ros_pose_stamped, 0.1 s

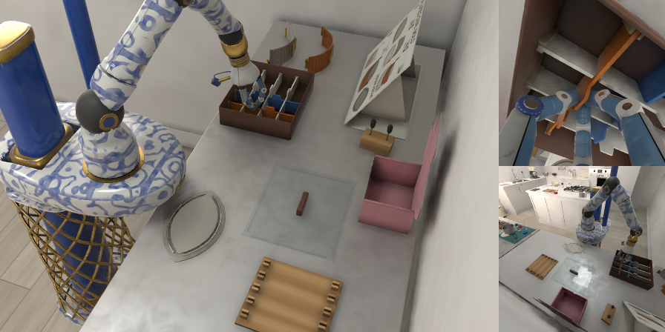R 296 426 54, 28 -1 -96, -1 100 -1, 5, tips 0 -12 146, 7 7 146, -7 6 146. Base. Camera 730 -776 1064, -25 66 -71, 94 35 -1
pose: {position: {x: 0.2962, y: 0.4263, z: 0.0542}, orientation: {x: -0.008, y: 0.990, z: -0.006, w: 0.143}}
gripper: {position: 0.0047}
thumb: {thumb_x: 0.0000, thumb_y: -0.0117, thumb_z: 0.1463}
index: {index_x: 0.0069, index_y: 0.0065, index_z: 0.1464}
middle: {middle_x: -0.0074, middle_y: 0.0064, middle_z: 0.1456}
base: {forward: 0.0000, left: 0.0000, turn_left: 0.000}

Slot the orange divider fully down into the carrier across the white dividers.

pose: {position: {x: 0.2964, y: 0.4263, z: 0.0540}, orientation: {x: -0.008, y: 0.990, z: -0.006, w: 0.143}}
gripper: {position: 0.0162}
thumb: {thumb_x: 0.0000, thumb_y: -0.0197, thumb_z: 0.1463}
index: {index_x: 0.0149, index_y: 0.0105, index_z: 0.1464}
middle: {middle_x: -0.0144, middle_y: 0.0094, middle_z: 0.1456}
base: {forward: 0.0002, left: 0.0000, turn_left: 0.000}
